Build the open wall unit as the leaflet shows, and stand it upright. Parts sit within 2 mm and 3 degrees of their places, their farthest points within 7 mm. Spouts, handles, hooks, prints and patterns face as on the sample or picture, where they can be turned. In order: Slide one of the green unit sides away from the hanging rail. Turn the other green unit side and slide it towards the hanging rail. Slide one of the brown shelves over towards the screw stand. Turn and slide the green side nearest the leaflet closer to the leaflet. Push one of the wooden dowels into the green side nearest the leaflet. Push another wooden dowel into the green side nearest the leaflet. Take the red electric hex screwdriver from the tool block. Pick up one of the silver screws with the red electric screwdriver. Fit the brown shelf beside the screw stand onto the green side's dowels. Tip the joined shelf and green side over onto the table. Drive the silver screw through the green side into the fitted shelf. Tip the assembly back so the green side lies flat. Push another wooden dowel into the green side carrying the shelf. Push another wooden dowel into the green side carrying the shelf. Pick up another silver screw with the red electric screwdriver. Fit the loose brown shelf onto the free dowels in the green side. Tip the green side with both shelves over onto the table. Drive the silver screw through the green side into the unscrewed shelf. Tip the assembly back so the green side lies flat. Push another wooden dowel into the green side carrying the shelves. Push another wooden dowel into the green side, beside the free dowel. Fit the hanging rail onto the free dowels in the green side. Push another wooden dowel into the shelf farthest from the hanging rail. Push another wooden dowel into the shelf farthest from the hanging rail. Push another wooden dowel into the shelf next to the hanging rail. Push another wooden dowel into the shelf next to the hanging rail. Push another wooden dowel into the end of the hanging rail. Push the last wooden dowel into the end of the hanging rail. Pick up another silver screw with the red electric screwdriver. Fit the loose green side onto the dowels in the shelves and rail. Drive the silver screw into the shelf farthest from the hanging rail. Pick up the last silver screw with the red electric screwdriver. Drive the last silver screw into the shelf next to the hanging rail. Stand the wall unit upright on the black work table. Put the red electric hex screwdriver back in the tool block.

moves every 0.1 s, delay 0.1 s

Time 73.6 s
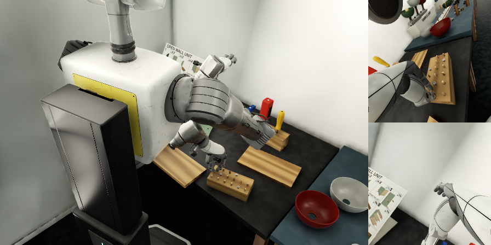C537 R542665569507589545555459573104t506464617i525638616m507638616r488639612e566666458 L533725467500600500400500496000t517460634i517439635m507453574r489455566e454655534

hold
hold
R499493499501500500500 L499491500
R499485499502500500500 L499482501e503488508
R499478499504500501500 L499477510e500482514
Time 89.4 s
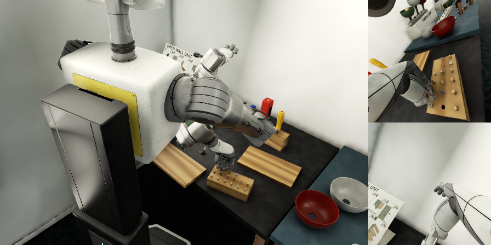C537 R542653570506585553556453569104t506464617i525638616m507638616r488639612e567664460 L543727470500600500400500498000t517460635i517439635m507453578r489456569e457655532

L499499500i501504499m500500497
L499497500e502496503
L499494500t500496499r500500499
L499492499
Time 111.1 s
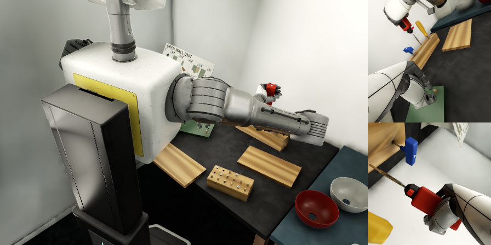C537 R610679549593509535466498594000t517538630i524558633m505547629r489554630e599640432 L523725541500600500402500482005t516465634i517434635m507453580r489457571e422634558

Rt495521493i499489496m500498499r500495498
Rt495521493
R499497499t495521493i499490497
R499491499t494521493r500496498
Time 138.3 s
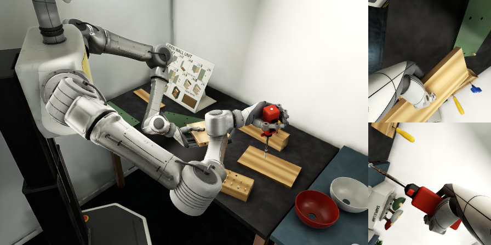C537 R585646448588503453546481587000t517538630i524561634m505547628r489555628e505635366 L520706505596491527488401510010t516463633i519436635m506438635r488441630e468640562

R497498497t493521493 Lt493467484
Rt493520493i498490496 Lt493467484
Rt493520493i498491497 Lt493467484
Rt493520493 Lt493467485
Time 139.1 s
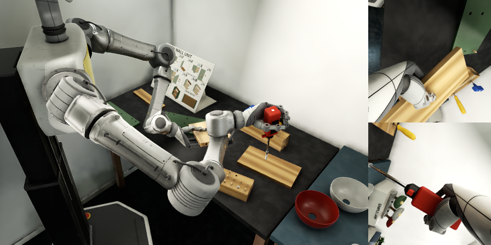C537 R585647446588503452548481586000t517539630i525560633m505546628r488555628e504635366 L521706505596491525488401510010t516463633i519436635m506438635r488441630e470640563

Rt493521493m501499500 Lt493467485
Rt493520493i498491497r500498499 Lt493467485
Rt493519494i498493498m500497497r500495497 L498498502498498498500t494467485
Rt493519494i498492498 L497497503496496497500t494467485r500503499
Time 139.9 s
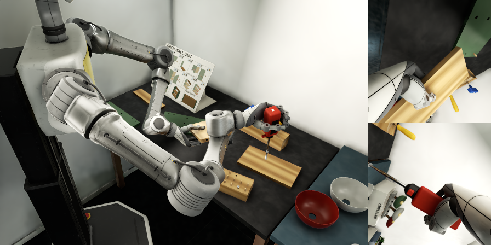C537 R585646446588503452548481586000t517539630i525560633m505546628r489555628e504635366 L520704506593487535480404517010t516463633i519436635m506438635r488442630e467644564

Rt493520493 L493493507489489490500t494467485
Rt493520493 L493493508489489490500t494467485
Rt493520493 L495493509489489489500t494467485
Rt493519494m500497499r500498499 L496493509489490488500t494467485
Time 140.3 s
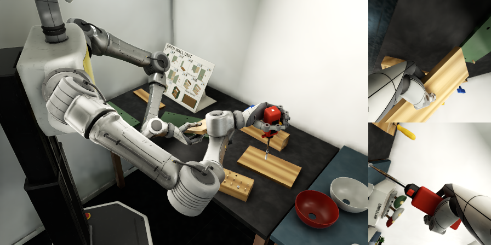C537 R585646446588503452548481586000t517539630i525560633m505546628r489556628e504635366 L517701510581481555460413529010t516463633i519436635m506438635r488442630e462652564

Rt493519494 L497492509489490488500t494467485e493509501
Rt493519494 L497492511488491488500t495467485e494507501
Rt493519494 L498493512488491488500t495467485
Rt493519494m500497498 L500493513489491488500t495467485
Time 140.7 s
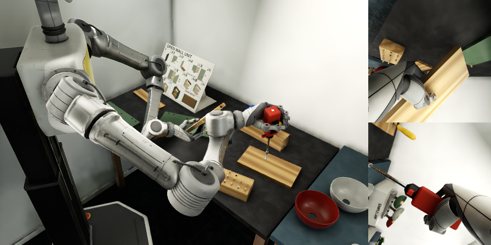C537 R585647446588503452548481586000t517538630i525560633m505546628r489555628e504635366 L516699515570479568443425535010t516463633i519436635m506438635r488441630e459655564

Rt493519494 L502492515489492487500t495467485
Rt493519494 L504492516489493487500t495467485
Rt493520493i498489496m501497497r500502502 L506492518489493487500t495467484
Rt493520493 L508492519489493487500t495467484
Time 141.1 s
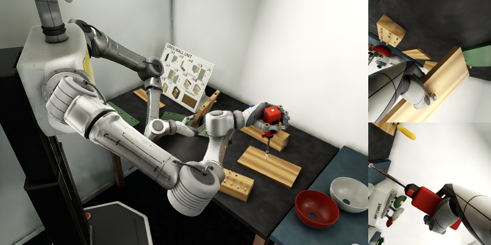C537 R585646446588503452548481586000t517538630i524560633m505546628r488555628e504635366 L516696521557480580426444538010t516463633i519436635m506438635r488441630e455658566

Rt494522492i498487496m501504504 L510492522489494486500t495467485
Rt493521492r501499500 L512491524489495486500t495467484e497496509
Rt493519494i499490497m501499500r501496498 L514492525489495486500t495467484e498495508
Rt493518494m500494495r500497498 L516492527490495486500t495467484e497496508
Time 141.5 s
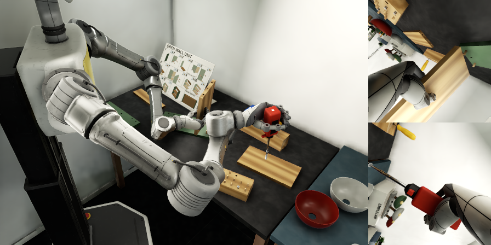C537 R585646446588503452548481586000t517539630i524560634m505549630r489558630e504635366 L521694531545484588413467538010t516463633i519436635m506438635r488441630e452658570

Rt493518494r500498499 L516492526490495486500t495467484e497497507
Rt493519494 L514493523491496487500t495467485
Rt493519494i498489496 L511497518493497490500t495467485
Rt493519494r500499500 L507503513495498493500t495467485
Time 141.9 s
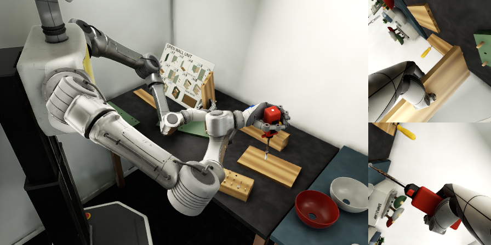C537 R585646446588503452548481586000t517539630i525560633m506546628r489556629e504635366 L528691542535490593406492534010t516463633i519436635m506438635r488442630e451657573

Rt493520494 L503507507498499496500t495467485
Rt493520494i499490497 L500508502t495467485r500503499
Rt493520493 L499508500t495467485
Rt494520493 L498506500500500500500t495467485
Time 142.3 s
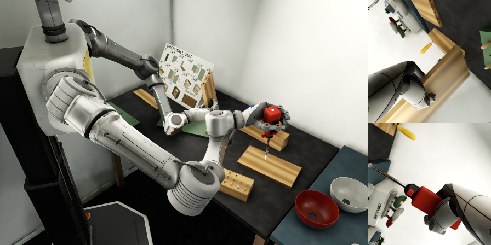C537 R585646446588503452548481586000t517538630i524559633m506546628r489557629e504635366 L530694546532492594405500532010t516463633i519436635m506438635r488442630e450659573

Rt494520493i498490497m499496497 L498502500t495467485
Rt493519494 Lt495467485
Rt493519494 Lt495467485
Rt494519494 Lt495467485
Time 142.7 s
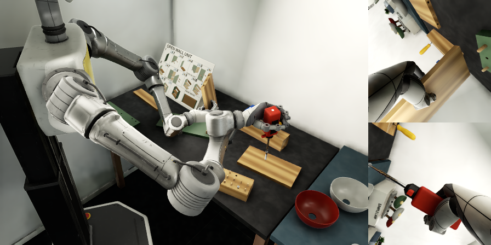C537 R585646446588503452548481586000t517538630i525560634m506546628r489557629e504635366 L530697546532492594405500532010t516463633i519437635m506439635r488442630e449660572

Rt494519494 Lt495467485r500504498
Rt494520494 Lt495467485
Rt494519494 Lt495467485
Rt494520493m499495496 Lt496467485r500503499
Rt494520493 Lt496467485
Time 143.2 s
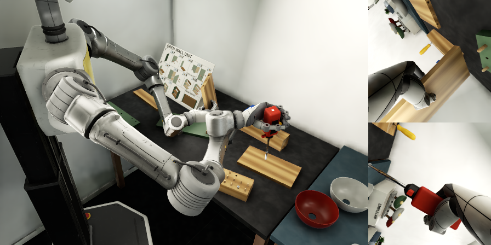C537 R585646446588503452548481586000t517538630i525560634m506546627r489557629e504635366 L530696546532492594405500532010t516463633i519437635m506439635r488442630e449660572

Rt494519494 Lt496467485
Rt494519494r500498499 Lt496467485
Rt494519494 Lt496467485
Rt494519494 L498499501501500502500t496467485
Rt494519494r500499500 L498500502501500506500t496467485
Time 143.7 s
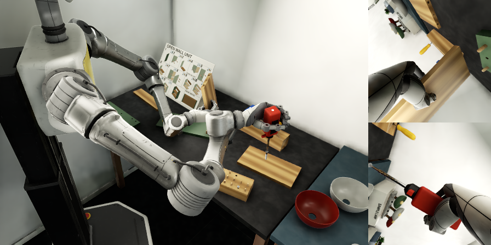C537 R585646446588503452548481586000t517538630i525560634m506545627r489556629e504635366 L530696546532492594405500532010t516463633i519437635m506439635r488442630e449660572

Rt494519494 L498501503501500509500t496467485
Rt494519494m500495496 L498501504501500511500t496467485
Rt494519494 L499501504501499510500t496467485e504494503
Rt494519494r500498499 L499501502501499507500t496467485e504495501
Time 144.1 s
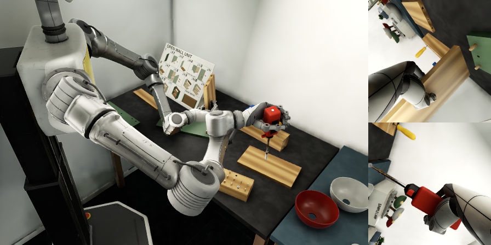C537 R585646446588503452548481586000t517538630i525560634m505545626r489557629e504635366 L529698548533496594406485532010t516463633i519437635m506439635r488442630e449658574

Rt494519494 L499501501501500504500t496467485
Rt494519494 L498502501501500503500t496467485r501504498
Rt494519494r500499500 L498503501t496467485
Rt494519494 L499503500t496467485
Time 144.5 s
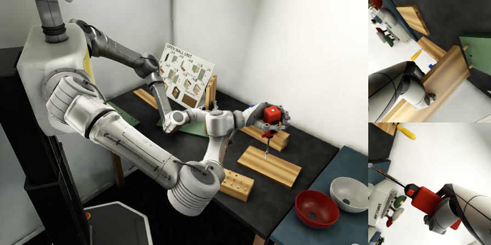C537 R585646446588503452548481586000t517538630i525560634m505545626r489556629e504635366 L529699548532497595407479531010t516463633i519436635m506439635r488442630e450657575

Rt494519494 L499501500t496467485
Rt494519494 Lt496467485
Rt494519494r500498499 Lt496467485
Rt494519494m500495496 Lt496467485
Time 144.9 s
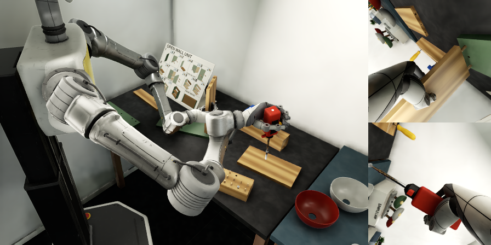C537 R585646446588503452548481586000t517538630i525560634m505545626r489556628e504635366 L529701548532497595407478531010t516463633i519436635m506439635r489442630e449658574

Rt494519494 Lt496467485
Rt494519494 L499499500500500500500t496467485
Rt494519494r500499500 L499500500500500501500t496467485
Rt494519494 L499500500t496467485
Rt494519494 L499500500t496467485
Rt494519494r500498499 L498500500t496467485
Rt494519494 L498501500t496467485
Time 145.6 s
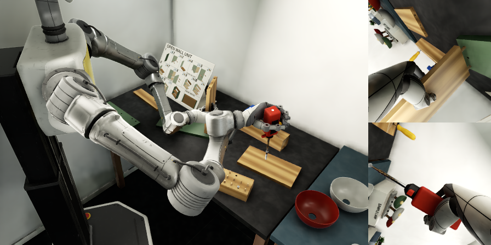C537 R585646446588503452548481586000t517538630i525560634m505544626r489556629e504635366 L530701548532498595408477531010t516463633i519436635m506439635r489442630e449658574

Rt494519494 Lt496467485
Rt494519494m500494495r500499500 L499500500t496467485
Rt494519494 L499501500t496467485
Rt494519494 L498503500t496467485
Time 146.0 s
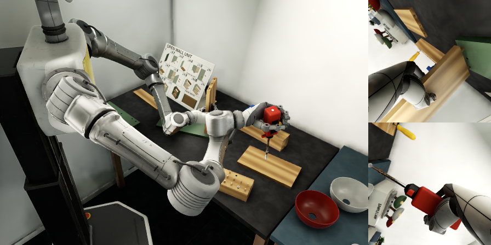C537 R585646446588503452548481586000t517538630i525560634m505544626r489556628e504635366 L530702548532498595408477531010t516463633i519436635m506439635r489442630e449659573

Rt494519494r500498499 L498505501t496467485
Rt494519494 L499506501t496467485
Rt494519494 Lt496466485
Rt494519494 Lt496466485
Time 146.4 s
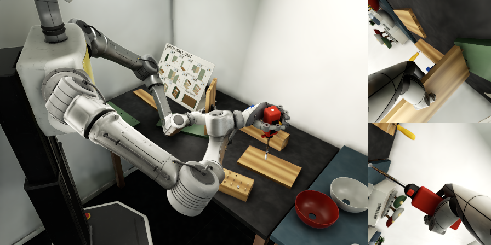C537 R585646446588503452548481586000t517538630i525560634m505544626r489556628e504635366 L530704548532497595408478531010t516464633i519437635m506439635r489442630e449659573

Rt494519494r500499500 L498502501t496466485m500509496
Rt494519494 Lt496466485
Rt494519494 Lt496466485
Rt494519494r500498499 Lt496466484
Rt494519494 Lt496466484
Rt494519494 L499499501t496466484
Rt494519494 Lt496466484
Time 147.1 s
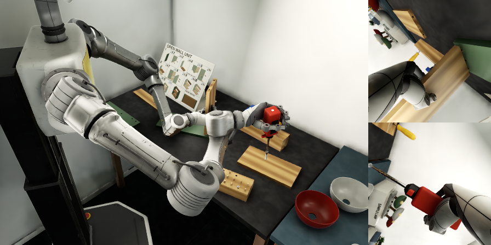C537 R585646446588503452548481586000t517538630i525560634m505544626r489556628e504635366 L530704548532497595408478531010t516464633i519437635m506439635r489442630e449660573

Rt494519494r500499500 Lt496466485
Rt494519494 Lt496466485
Rt494519494 L499498500t496466484
Rt494519494i498489496r500498499 Lt496466484
Rt494519494 Lt496466484
Rt494519494 Lt496466484
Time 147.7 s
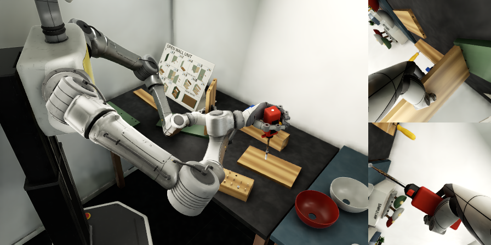C537 R585646446588503452548481586000t517538630i525560633m505544626r489556628e504635366 L530704548532498595408477531010t516464633i519437635m506439635r489442630e449660573

Rt494519494r500499500 Lt496466484
Rt494519494 Lt496466484
Rt494519494 Lt496466484
Rt494519494r500498499 Lt496466484
Rt494519494 Lt498473489i503523490m500507496r500503499
Rt494519494 Lt498489497i502508498m500503499r500501500
Rt494519494 Lt500501500i501500500m500499500r500499500
Rt493519494r500499500 Li500499500
Rt493519494 Lm500499500r500499500
Rt493519494 Lt500500499i499499500m500499500r500499500
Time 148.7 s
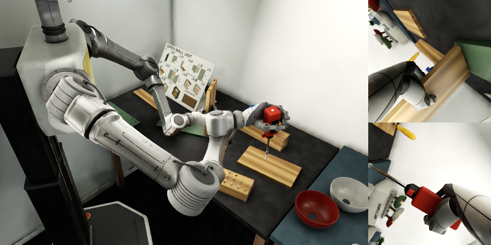C537 R585646446588503452548481586000t517538630i524559633m505544625r489556628e504635366 L530704548532497595408478531014t516466634i518435635m505437635r489441630e449660573

Rt493519494r500498499 Lt500502500i499498500m500498500r500497500
Rt493519494 Lt499505500i501494500m500493500r500491500
Rt493519494 Lt499507500i502494499m501492500r500489501
Rt493519494 L498500500t499504501i504495500r500490501
Rt493519494r500499500 L498499501t500501500i504497500m501497500
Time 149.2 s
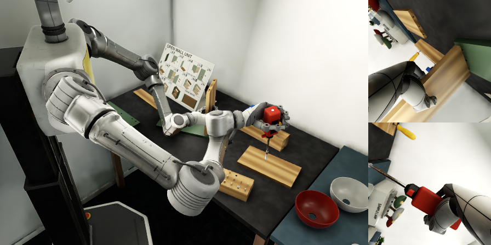C537 R585646446588503452548481586000t517538630i524559633m505544625r489555628e504635366 L530704548532497595408478531024t515471633i519430635m505431635r489433630e449659573

Rt493519494 L499493502498500499500t500499500
Rt493519494 L499485503497500498500t500499500i502500500
Rt493519494 L499474504495499497500i502500500
Rt493519494r500498499 L500463504494499496500
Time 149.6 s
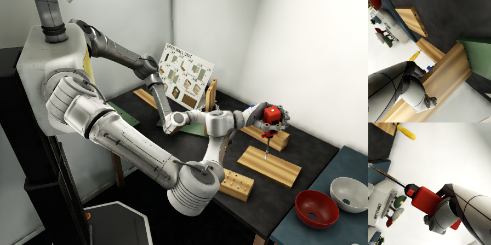C537 R585646446588503452548481586000t517538630i524559633m505544625r489556628e504635366 L530701548532499595407479532028t515472634i524427635m506428635r489427631e449658574

Rt493519494 L501454505493499495500e503480517
Rt493519494 L500449506492500494500e503477518
Rt493519494 L501447506492500494500e501478517
Rt493519494r500499500 L500449506492499495500e501480514
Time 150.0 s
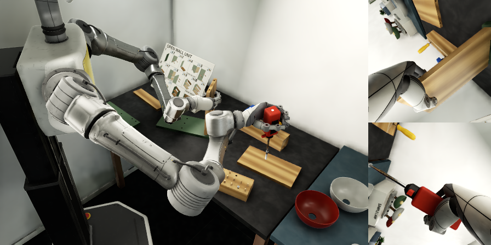C537 R585646446588503452548481586000t517538630i524559633m505544625r489555628e504635366 L530683550532508594406490533028t515472634i525427635m506428635r489427631e449650582

Rt493519494 L496459506493499495500e499485512
Rt493519494 L492472506496499496500e497490510
Rt493519494 L488486507498499498500
Rt493519494r500498499 L487498505
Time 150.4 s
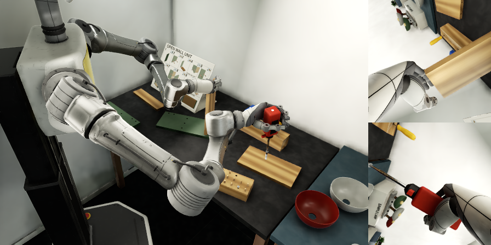C537 R585646446588503452548481586000t517538630i524559633m505544625r489555628e504635366 L529666553532515593405499533028t515472634i525427635m506428635r489427631e447643588

Rt493519494 L491507503
Rt493519494 L496512501
Rt493519494 L498513500
Rt493519494r500499500 L498512500
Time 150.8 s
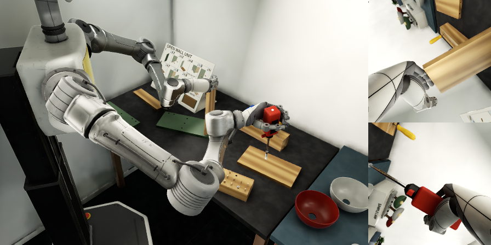C537 R585646446588503452548481586000t517538630i524559633m505544625r489555628e504635366 L526668555532516594405500532028t515472634i525427635m506428635r489427631e445645590

Rt493519494 L498514500
Rt493519494 L499516501
Rt493519494r500498499 L499517501
Rt493519494 L498518501i504499501
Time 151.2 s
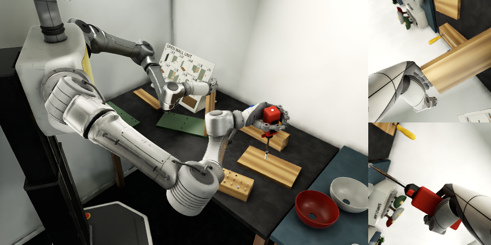C537 R585646446588503452548481586000t517538630i524559633m505544625r489555628e504635366 L526671554532515594405502532028t515472634i522428635m506428635r489427631e444647589

Rt493519494 L499518501
Rt493519494r500499500 Li507499501
Rt493519494
Rt493519494 Li509500500
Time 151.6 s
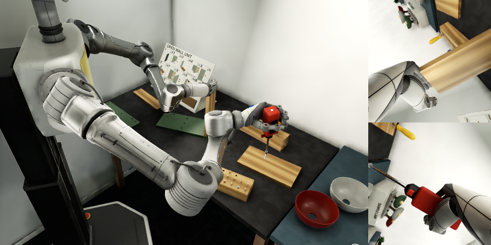C537 R584646445588502452548481586000t517538630i524559633m505544625r489555627e504635367 L526672554532514594405504532028t515472634i520427635m506428635r489427631e443648588

Rt493519494 L499515502
Rt493519494r500498499 L499508502i510499500e502496502
Rt493520494 L500500501i510500501
Rt493520494 L507493498i509500501
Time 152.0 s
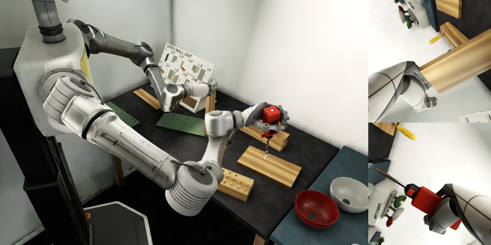C537 R585646446588503452548481586000t517538630i524559633m505544625r489555628e504635367 L526671554532514594405504532028t515472634i522428635m506428635r489427631e444647588

Rt493520494 L513492495i507498501
Rt493520493r500499500 L512510494502500502500i506495501
Rt493520493 L507535495505500500500i502494501e504514485
Rt493520493 L502548497506501499500i497499500e500519484
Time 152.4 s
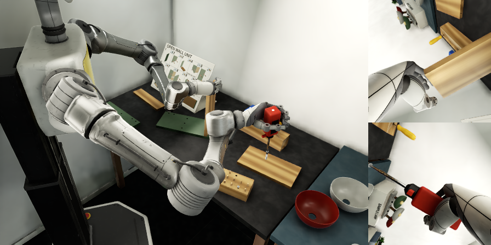C537 R586647446588503452548481586000t517538630i524559633m505544625r489555627e504635366 L531671553531515594405500532028t515472634i531428636m506428635r489427631e447647586

Rt493519494r500498499 L500549498505501498500i495500500e499521483
Rt493519494m500495496 L500551499504501498500e498522481
Rt493519494 L501550499504500498500i497501499e499522479
Rt493519494r500499500 L500541499503500499500i498501500e499519480
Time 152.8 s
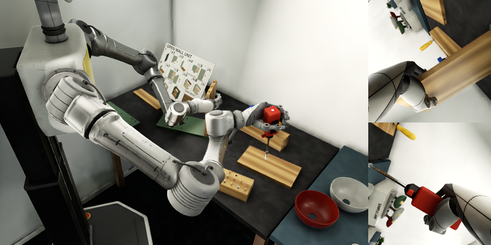C537 R585646446588503452548481586000t517538630i524559633m505544625r489555627e504635366 L532696552532505595405500532028t515472634i527427636m506428635r489427631e447659576

Rt493520494 L499529499503501500500e499514485
Rt493520494 L499520499502501500500e500509489
Rt493520493 L499515500
Rt493520493r500498499 L499510500500500500500
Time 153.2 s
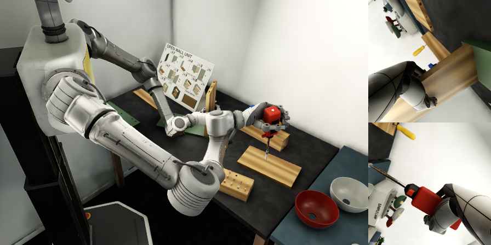C537 R585646446588503452548481586000t517538630i524559633m505544625r489555628e504635366 L532707551532500595405500532028t515472634i525428636m506428635r489427631e447663572

Rt493520494 L499506500t500499500
Rt492519494 L499503500
Rt492519494
Rt492520494r500499500
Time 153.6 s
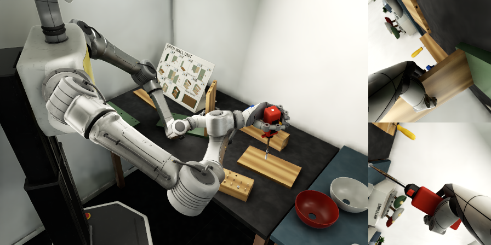C537 R585646446588503452548481586000t517538630i524559633m505544625r489555627e504635366 L533711551532500595405500532028t515472634i525428636m506428635r489427631e446664570

Rt492520494 Lt500498500
Rt492520494 Lt500499500i500502500m500501500
Rt492520493m500495497 Li500506500m500504500r500504500
Rt492520493 Lt500500499m500504500
Rt492520493 Lt500500499i500506500m500504500r500504500
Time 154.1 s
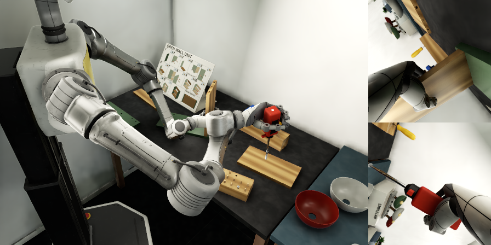C537 R585646446588503452548481586000t517538630i524559633m505544625r489555628e504635366 L533711551532500595405499532025t515472634i525432636m506430635r489429631e446664570

Rt492520493r500498499 Lt500499500i500506500m500504500r500504500
Rt492520493 Lt500501500i500506499m500504500r500504500
Rt492520494 Li500506499m500504500r500504500
Rt492519494 Lt500501500i500505500m500504500r500504500
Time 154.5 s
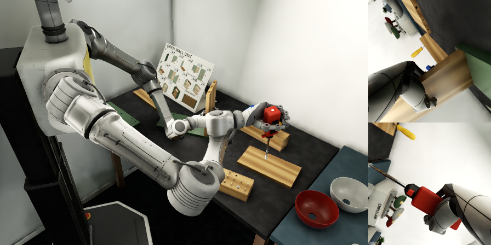C537 R585646446588503452548481586000t517538630i524559633m505544625r489555627e504635366 L533711551532500595405499532020t515473634i525439635m506435635r489435631e446664570

Rt492520493r500499500 Li500504500m500504500r500504500
Rt492520493 Li500504500m500505500r500504500
Rt492520493 Li500501500m500505500r500504500
Rt492520494 Lm500505500r500504500
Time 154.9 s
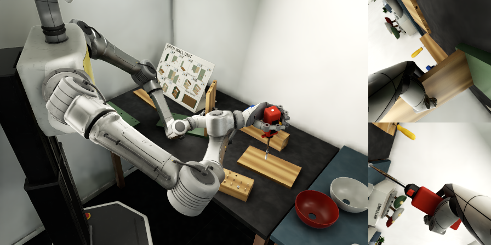C537 R585646446588503452548481586000t517538630i524559633m505544625r489555628e504635366 L533711551532500595405500532015t515474634i525443636m506442635r489440631e446664570

Rt492520494 Lt501492499i499504498m500500499r500506500
Rt492520493 Lt502478495i497512495m500503497r500506500
Rt492520493 Lt504466488i496519491m500508495r500504498
Rt492520493 Lt504463485i495521490m500509495r500507497
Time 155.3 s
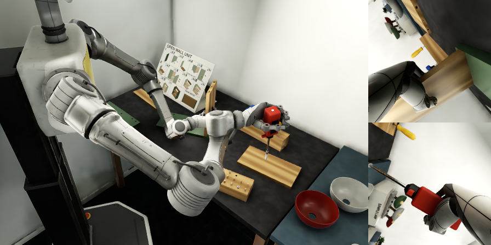C537 R585646446588503452548481586000t517538630i524559633m505543625r489555628e504635366 L533711551532500595405499532011t515471634i524444635m506443634r488444632e446664570

Rt492520494 L499499500500500499500t504463485i497522490m499510496
Rt492520494 Lt504463485i497523490
Rt492520493 Lt504463485
Rt492520493 L499499501t504462484
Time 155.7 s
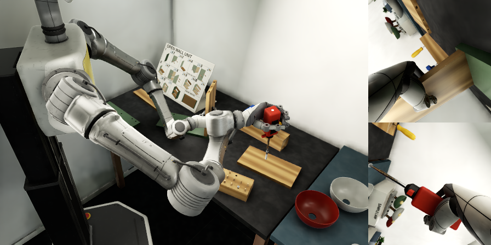C537 R585646446588503452548481586000t517538630i524559633m505543625r489555628e504635366 L533711551532500595405500532010t515470634i525445636m506444635r488444632e446665570

Rt492520493 Lt504462484i495521489r501507497
Rt492520494r500498499 Lt504462484
Rt492520494 Lt504462484
Rt492520494 L500497504498500501500t504462484
Rt492520493 L501495508495500502500t504462484
Rt492521493 L503492512491500503500t503462484
